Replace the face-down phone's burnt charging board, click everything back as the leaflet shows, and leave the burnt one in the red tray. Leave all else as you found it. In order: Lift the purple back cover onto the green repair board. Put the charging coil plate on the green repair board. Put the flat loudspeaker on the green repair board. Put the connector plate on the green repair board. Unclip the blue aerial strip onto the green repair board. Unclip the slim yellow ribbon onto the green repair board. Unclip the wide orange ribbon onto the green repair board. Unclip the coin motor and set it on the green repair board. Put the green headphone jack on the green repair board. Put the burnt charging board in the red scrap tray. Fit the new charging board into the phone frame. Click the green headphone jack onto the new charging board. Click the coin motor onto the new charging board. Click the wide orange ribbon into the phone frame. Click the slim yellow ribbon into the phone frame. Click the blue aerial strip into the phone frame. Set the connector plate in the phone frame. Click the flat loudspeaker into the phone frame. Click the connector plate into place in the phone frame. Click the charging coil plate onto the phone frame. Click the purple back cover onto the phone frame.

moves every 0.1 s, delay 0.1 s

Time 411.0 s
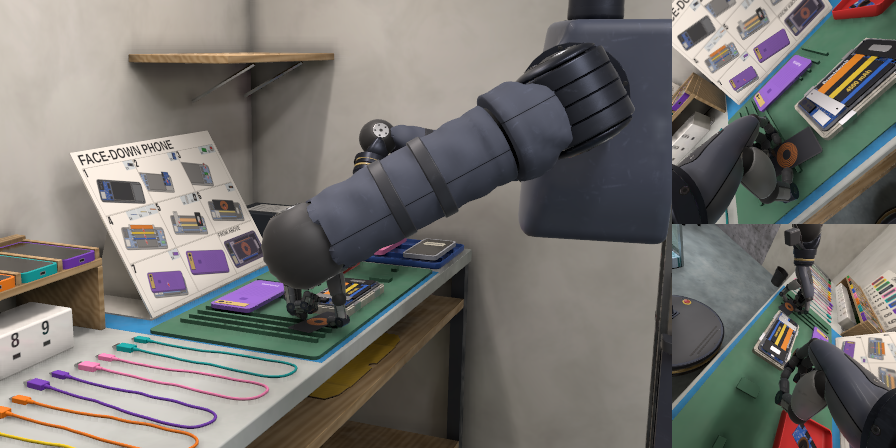C512 R513593645500600500459500409000t517539606i519551607m507544569r490541561l478540555e597556668 L493608576501600500583499445024t516480606i517426607m506456571r490460563l479461557e491555484

Lt501496499m500500497r500500497l501500498
Lm500500497l500500498
Lm500500497r500499498
hold
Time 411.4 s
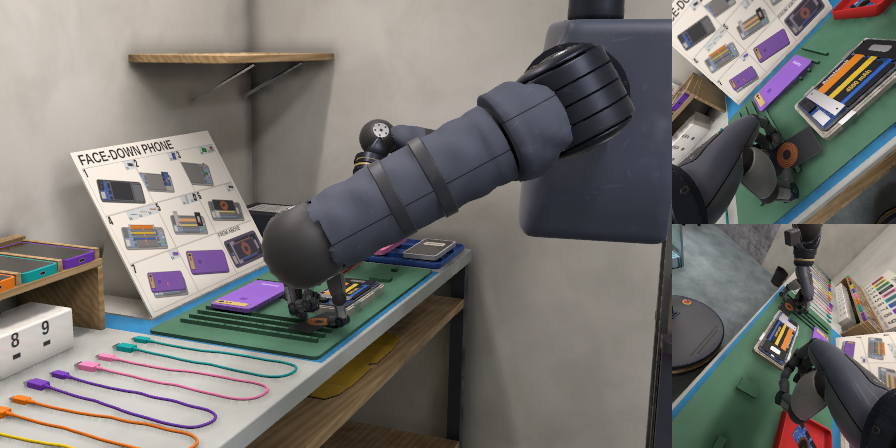C512 R513593645500600500459500409000t517539606i519551607m507544569r490541561l478540555e597556668 L493608576501600500583499445024t516480607i517426607m507456567r490459560l479461555e491555484

Lt500496499m500500498r500499498l500499499
hold
L501502499
L501500499
L501498499
L501496499
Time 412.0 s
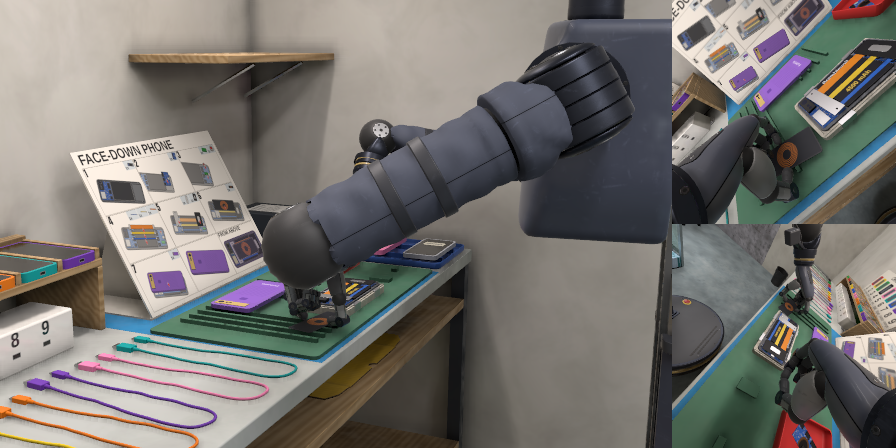C512 R513593645500600500459500409000t517539606i519551607m507544569r490541561l478540555e597556668 L493608576501600500583499445024t516480606i516427607m507456566r490459559l478460554e491554484

L500493500t500496499i500504499r500499499l500499499
L500491500t500497499i500504499m500499499
L500494500t501500501i500500501m500500509r500501508l501501506
Lt500501501i500501501m500501508r500502508
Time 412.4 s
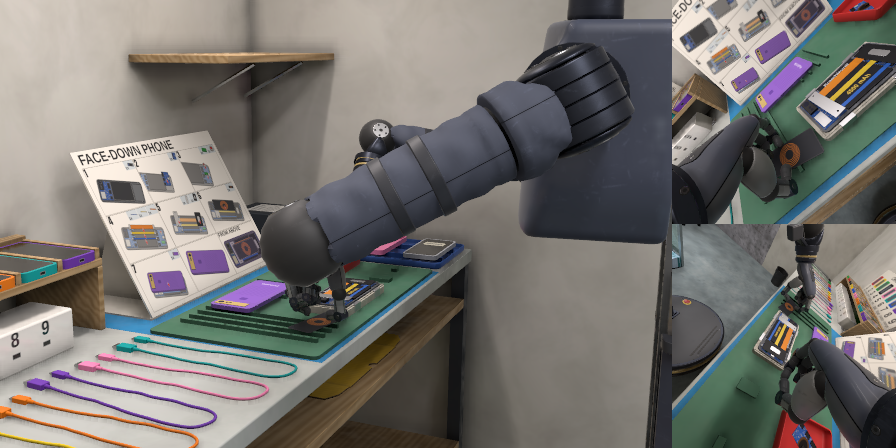C512 R513593645500600500459500409000t517539606i519551607m507544569r490541561l478540555e597556668 L493605576501600500583499445016t516475605i517432606m507456565r490458558l478459553e491554484

Lt500501501i499498501m500500506r500500504l500500503
Li500499500m500500502r500500502l500500502
hold
Ll500501501
hold
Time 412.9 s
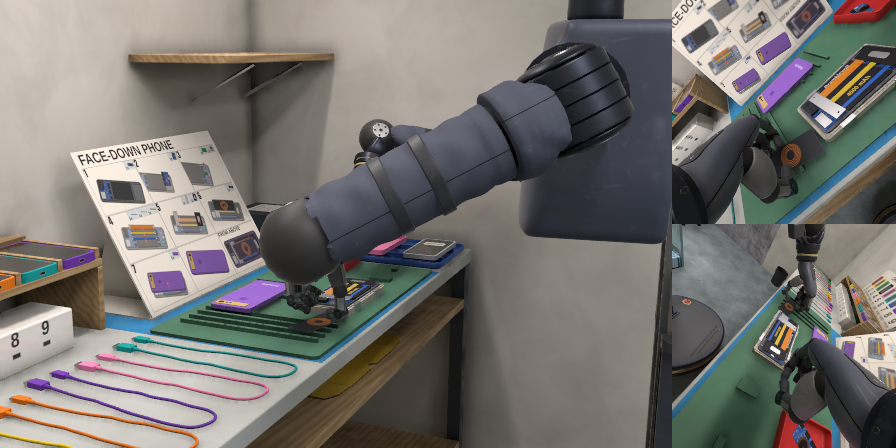C512 R513593645500600500459500409000t517539606i519551607m507544569r490541561l478540555e597556668 L493605576501600500583499445017t517475606i517430607m507457574r490460566l478461559e490553484

hold
L500499500
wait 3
L500500499500499500500t499507500i499492500
L500500499500497500500t499509501
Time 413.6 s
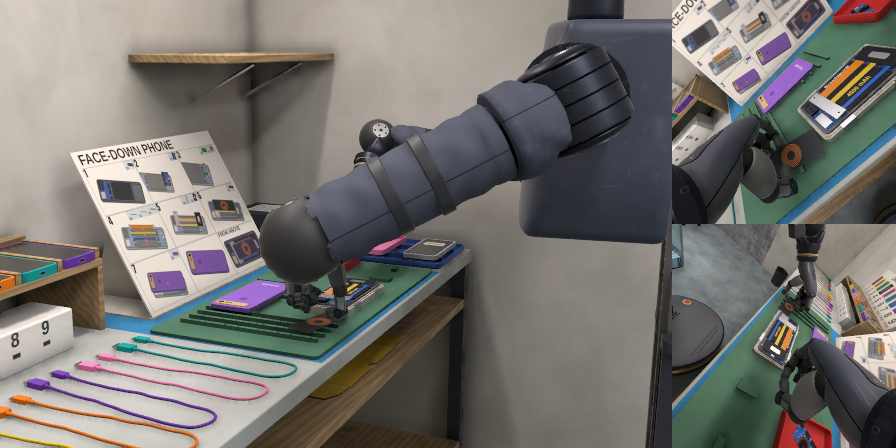C512 R513593645500600500459500409000t517539606i519551607m507544569r490541561l478540555e597556668 L493605576501600500583499445017t517475606i517430607m507457574r490460566l478461559e490553484

L499501499500495500500
Rt500503499i500497499 L498502499500493501500t500503500
L498502499500493501500
Rt500502499i500498499 L498503499500494500500
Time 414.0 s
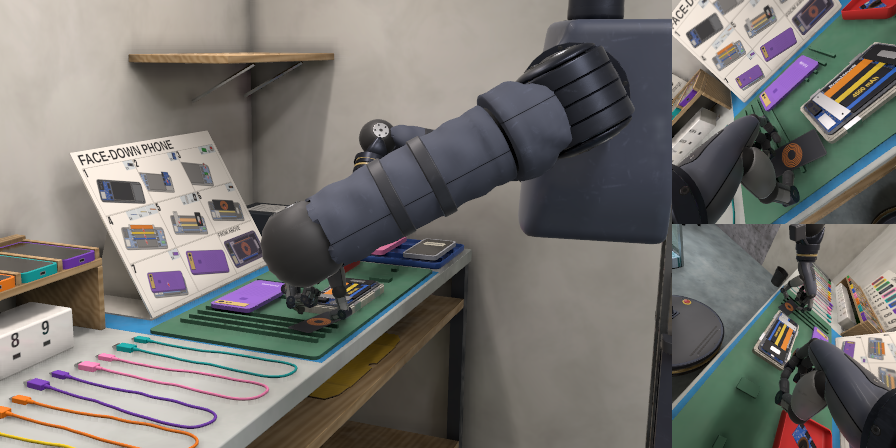C512 R513593645500600500459500409000t517540606i519551607m507544569r490541561l478540555e597556668 L492605575501600500588499452029t516484607i516423607m507457574r490460566l478461559e491555485

L498503500500495500500
L499503500500497500500
L500503500
L500505499
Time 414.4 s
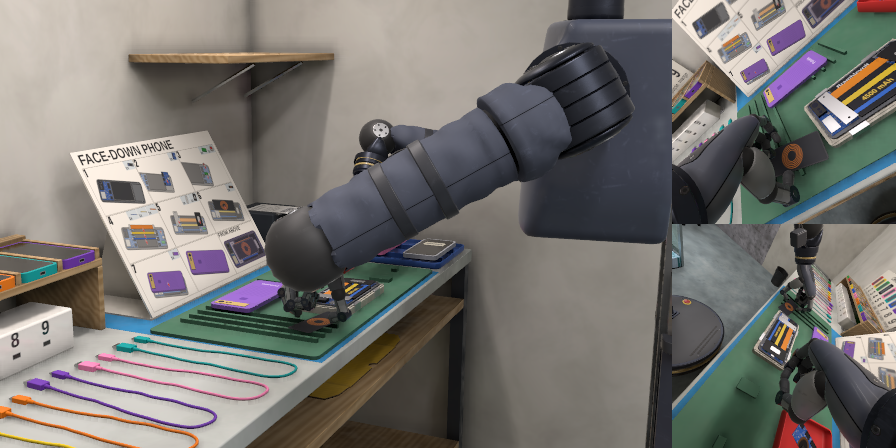C512 R513593645500600500459500409000t517539606i519551607m507544569r490541561l478540555e597556668 L492607575501600500590499457029t516484607i516423607m507457574r490460566l478461559e492556486

L500505499
L500504500
hold
L500501500
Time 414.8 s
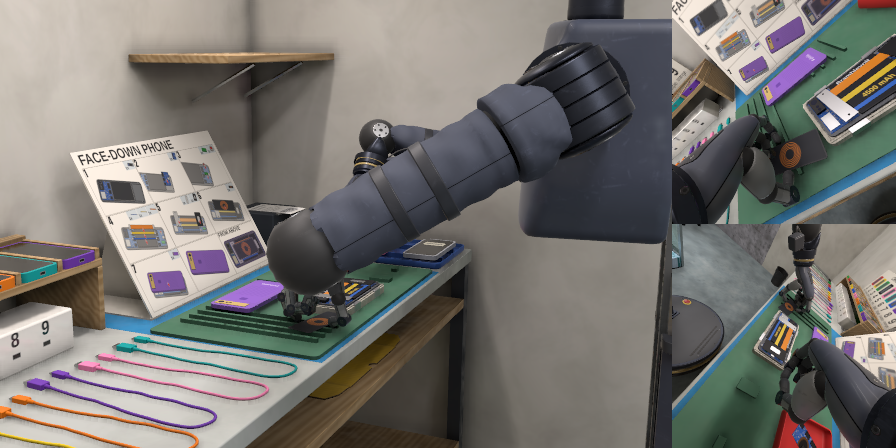C512 R513593645500600500459500409000t517539606i519551607m507544569r490541561l478540555e597556668 L492608575501600500590499457029t516484607i516423607m507457574r490460566l478461559e492557486

Ri501499499 L500501500
hold
hold
hold
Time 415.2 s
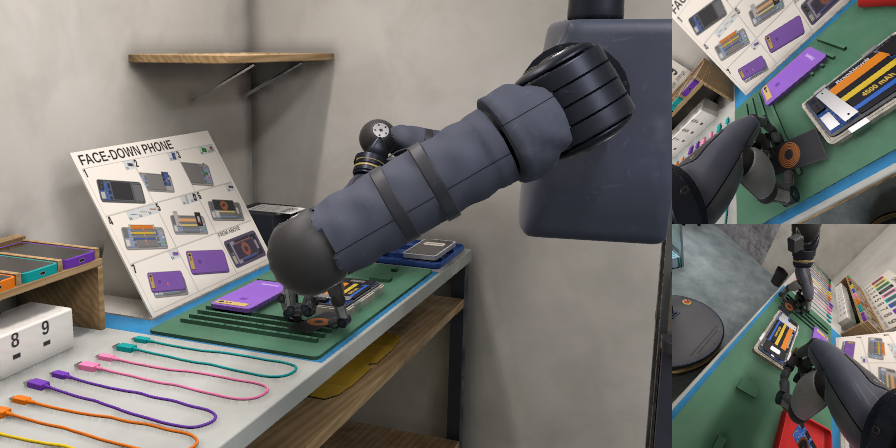C512 R513593645500600500459500409000t517540606i520551607m507544569r490541561l478540555e597556668 L492609575501600500590499457029t516484607i516423607m507457574r490460566l478461559e492557486

Lt500495499i500505500
hold
Lt501495500i501505500
Lt501500500i500501500
Lt500498500i500503499m500500499r500500498l500500499
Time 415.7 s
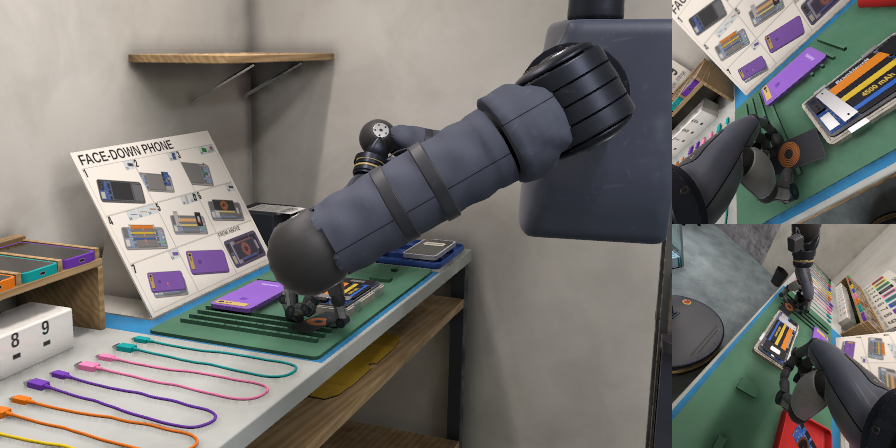C512 R513593645500600500459500409000t517540606i520551607m507544569r490541561l478540555e597556668 L492609575501600500590499457024t516481606i516426608m507457574r490460566l478461559e492557486

Lt500497499m500500497r500500497l501500497
L500500499t500496499i501504499
L500499499m500500497r500500497l501499497
L500497500m500500497r500500497
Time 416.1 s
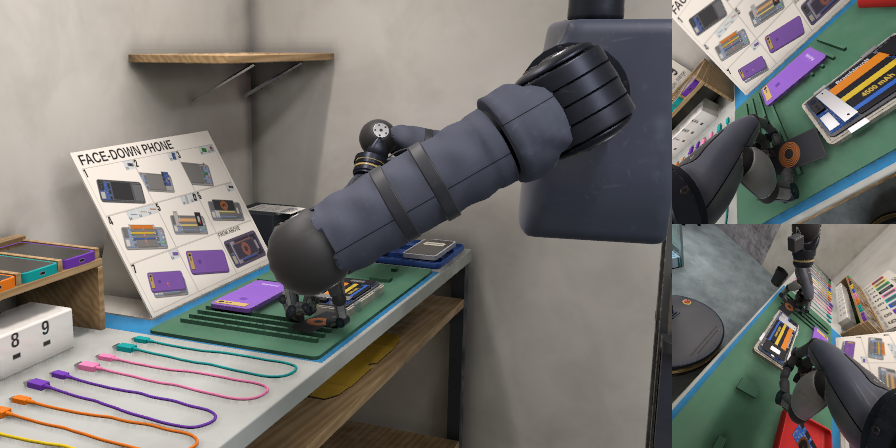C512 R513593645500600500459500409000t517540606i520551607m507544569r490541561l478540555e597556668 L492608575501600500590499457023t516480606i517427607m507457571r491460563l479461557e492557486

L500495500m500500497l500500498
L500493500t500496499i500505499m500500497r499499498l500499498
L500491500
L500492500m500499498r500499498
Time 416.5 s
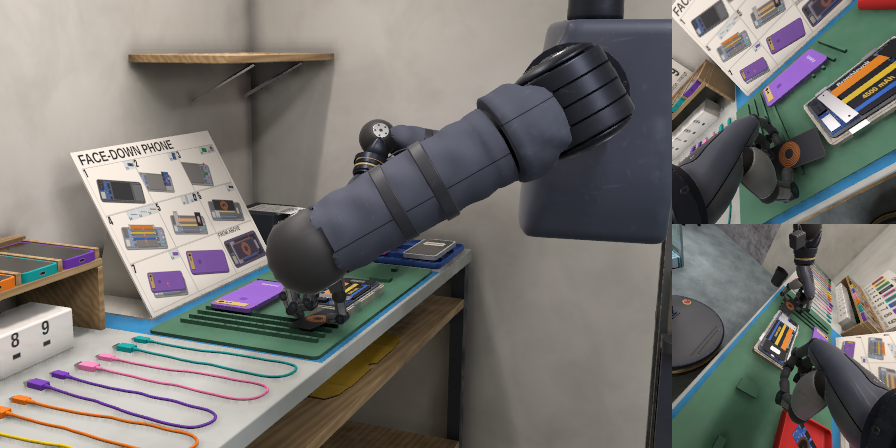C512 R513593645500600500459500409000t517540606i520551607m507544569r490541561l478540555e597556668 L492607575501600500590499457023t516480606i517427607m507456568r490460561l479460554e492557486

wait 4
Ri500498499
hold
hold
L500489500e496492502
